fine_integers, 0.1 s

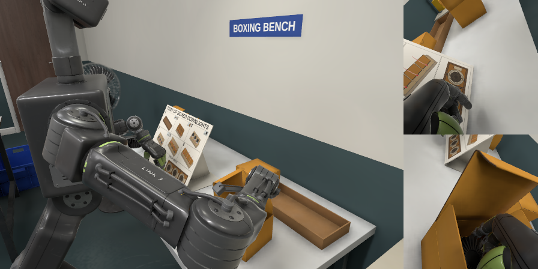R 427 -143 77, -5 0 -100, 23 97 -1, 57, tips 15 -2 125, 15 95 127, 6 45 63, -10 43 56, -22 42 51. L 233 312 53, -1 0 -100, -68 73 0, 36, tips 15 -12 124, 15 -82 125, 7 -43 74, -10 -40 66, -21 -39 59. Base. Camera 134 -746 613, 26 90 -36, 95 -30 -3
42700,-14304,7715,-3523,-30765,122,5672,1484,-174,12492,1528,9540,12677,621,4455,6322,-1033,4281,5615,-2190,4193,5078,23267,31228,5313,11451,-29178,25,3586,1476,-1178,12411,1472,-8196,12539,653,-4332,7438,-991,-4034,6642,-2142,-3867,5948,0,0,0

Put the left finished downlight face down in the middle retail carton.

42651,-14302,9638,-3388,-30775,131,5525,1497,-114,12506,1608,9363,12727,623,4460,6320,-1059,4271,5610,-2147,4195,5064,24180,27746,5232,11699,-29062,163,3594,1468,-1200,12411,1462,-8277,12537,656,-4336,7368,-994,-4033,6641,-2115,-3869,5962,-5,10,-1
